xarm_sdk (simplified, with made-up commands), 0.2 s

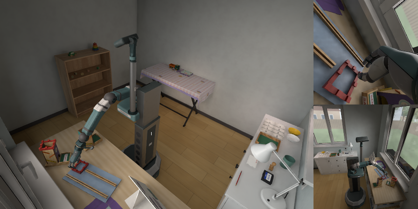R -1 731 89, 17 6 -98, -31 95 0, 30, tips 15 24 124, 21 69 125, 4 69 125. Base. Camera -951 1032 1284, 49 -66 -56, -77 -63 8
arm.set_servo_cartesian([-0.6, 731.0, 89.2, 180.0, 10.5, -162.0])
arm.set_gripper_position(265)
arm.move_thumb(14.6, 24.4, 124.1)
arm.move_index(20.7, 69.3, 124.9)
arm.move_middle(3.7, 69.4, 125.1)
base.move(0.0, 0.0, 0.0)

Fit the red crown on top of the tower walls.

arm.set_servo_cartesian([-7.9, 740.8, 59.9, 179.2, 10.5, -161.8])
arm.set_gripper_position(267)
arm.move_thumb(14.7, 24.1, 124.1)
base.move(0.1, 0.0, 0.0)
